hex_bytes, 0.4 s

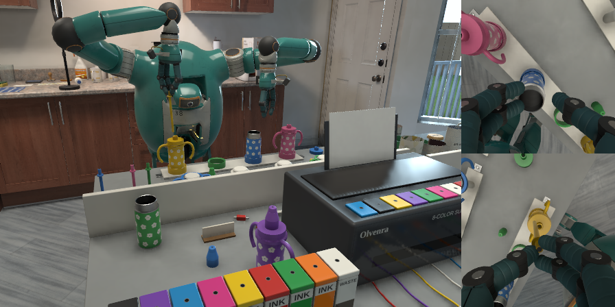R -202 174 1095, -4 100 -1, -76 -3 65, 0, tips 0 -8 145, 12 9 147, -12 3 145. L 134 271 1186, 0 100 -1, -40 -1 -92, 29, tips 0 24 145, 12 -22 146, -12 -23 147. Base. Camera 491, 0 35 94, 100 0 0

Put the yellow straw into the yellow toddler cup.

7378488A4800800800FFF800800800800800800800800800800800800800800800C4C800800800800800800800800800800800800
